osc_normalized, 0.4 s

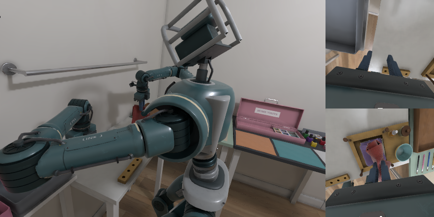R 388 -253 217, 7 -20 -98, -1 -98 20, 10. L 428 172 138, 1 0 -100, -1 -100 0, 44. Base. Camera -44 586 586, 31 -88 -36, -93 -37 10

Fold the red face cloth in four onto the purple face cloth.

[-0.002, -0.167, -0.054, -0.076, -0.001, 0.002, 0.87, 0.000, 0.000, 0.000, 0.000, 0.000, 0.000, 0.21, 0.000, 0.000, 0.000]
